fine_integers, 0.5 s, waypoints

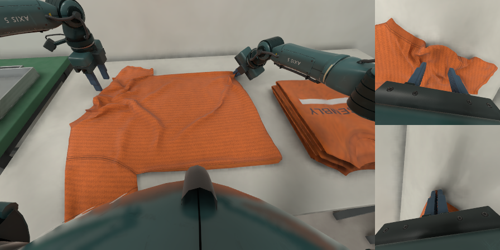R 742 -184 820, 60 22 -77, -52 -63 -58, 4. L 559 331 881, 6 3 -100, 100 -2 6, 55. Base. Head 3 50. Camera 106 4 1200, 64 3 -77, 5 -100 0
74218,-18387,82009,-23870,9975,-6812,373,55878,33082,88087,22244,21808,1023,5469,0,0,0,533,8716

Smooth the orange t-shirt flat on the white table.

74219,-18374,82008,-23866,9964,-6820,93,59935,32445,90046,25104,17712,3056,5469,16,2,-6,533,8686
